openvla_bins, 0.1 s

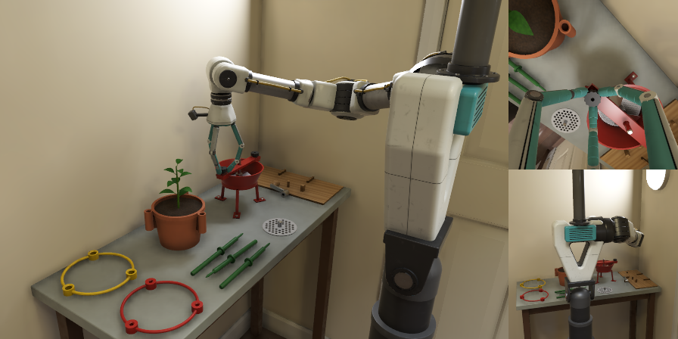R -98 -1 1335, -2 92 38, 35 -35 87, 21, tips 0 -16 198, 13 8 197, -17 9 198. Base. Camera 1488, 2 -92 -38

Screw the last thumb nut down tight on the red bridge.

128 128 128 128 162 142 9 128 128 128 128 128 128 128 128 128 128 128 128
